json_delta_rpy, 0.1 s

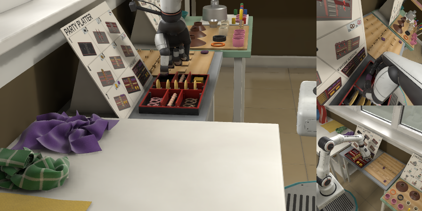R 605 69 769, -4 35 -94, 19 -92 -35, 10, tips 24 44 155, 25 88 157, 9 62 99, -14 58 87, -31 57 79. Base. Camera 169 1582 1266, 27 -89 -35, -96 -28 -4

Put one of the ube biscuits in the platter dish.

{"arm": {"position": {"x": -0.9, "y": 4.9, "z": -2.5}, "rotation": {"roll": 0.4, "pitch": 0.3, "yaw": -2.1}, "grip": 0.05}}
